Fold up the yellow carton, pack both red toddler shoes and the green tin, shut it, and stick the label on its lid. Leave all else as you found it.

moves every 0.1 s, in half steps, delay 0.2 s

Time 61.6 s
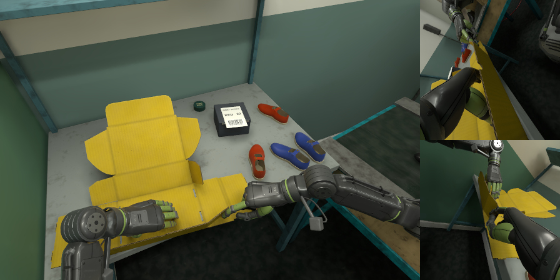C545 R527661334470596498405471508000t533578595i529609621m506540564r490538559l478537555e635642319 L463661325492593535404503472096t514513622i520397625m504394625r487393622l472396602e454642237

R419498494488500498500i500502499 Li503509502
R427502467489500496500i500503499
R441504452491500496500i500504499 Li503508502
R466502465
R489500489i500502499 Li502508502
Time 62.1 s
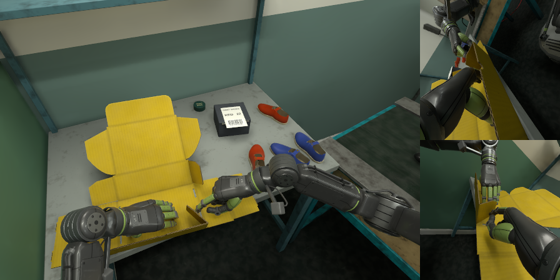C545 R507661334474596488404475511000t533578595i528609622m506540564r490538559l478537555e613644325 L463661325493593535404503471096t514512622i521397625m504394625r487393622l472396602e454642237

Ri501502499
Li502509502
Ri501500500
Li502510502
hold
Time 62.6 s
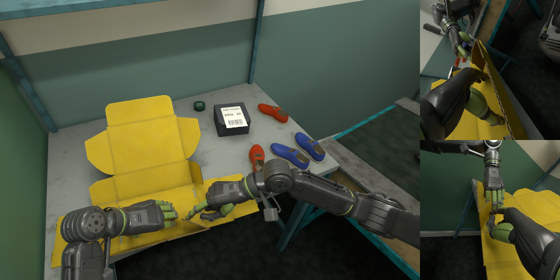C545 R504661331474596487404475511000t533578595i529612621m506540564r490538559l478537555e609645324 L463661325492593535404503471096t514512622i521396625m504394625r487393622l472396602e454642237

Li502512503
Ri500498500
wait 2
R499502502i501499501
Ri501498501
hold
Ri500499500
hold
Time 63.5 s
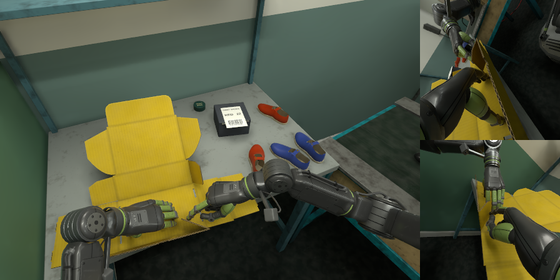C545 R504661331474596487404475511000t533578595i529610621m506540564r490538559l478537555e609645324 L463661325492593535404503471096t514512622i521397625m504394625r487393622l472396602e454642237

hold
R524498526502500501500 L504526501
R551496550506500502500i500500501 L509526504
R569496548509500504500 L514526508
R572494536510500502500i500501500 L514518508
R555470530508500497500 L501482509
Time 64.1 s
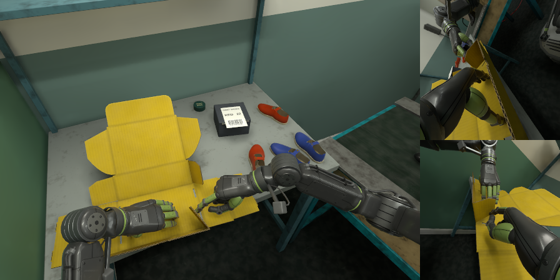C545 R512660337473596490404474510000t533578595i529609622m506540564r490538559l478537555e615644325 L464661325493593535404504471096t514512622i521399626m504394625r487393622l472396602e454642237

R532442527505498491500 L485438511i502507501
R512418524505498487500 L474406511t499501501i500497500
R496410516505498482500 L476408506499496502500t497503500i498489497
R466424500503498480500 L472428506496488499500i498488497
R438452489502500477500 L469452509493482497500i499492498
